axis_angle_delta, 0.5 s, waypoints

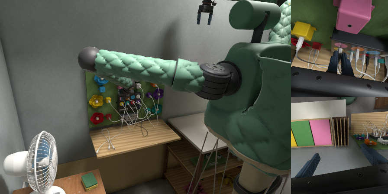R 659 -337 883, 0 0 -100, 0 100 0, 110. L 856 241 293, 60 -10 -79, -16 -99 0, 11. Base. Camera -402 910 906, 76 -53 -38, -56 -83 5

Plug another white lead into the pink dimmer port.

right position: 0.0 0.0 0.0; rotation: 0.97 0.22 0.04 0.1
left position: 1.4 -0.2 0.1; rotation: -0.34 -0.76 -0.55 0.3; gripper: 0.0
base: 0.0 0.0 0.0
